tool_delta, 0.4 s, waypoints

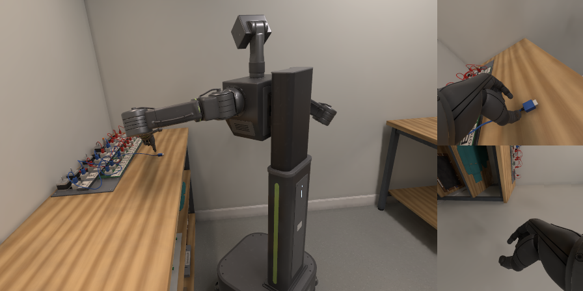R 252 389 1657, -5 68 73, -99 -12 5, 17, tips 13 19 104, 13 60 105, 5 36 62, -8 34 55, -18 33 50. L -367 478 1268, 15 98 15, 28 10 -95, 16, tips 12 -19 104, 13 -59 105, 5 -36 62, -8 -33 55, -18 -33 50. Base. Camera 526, -2 36 93, 100 6 0

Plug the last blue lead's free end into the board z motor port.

R500500500500500500499t500500500i500500500m500500500r500500500l501500499 L484494502487559504499t500500500i500500500m500500500l500500500 B500500500
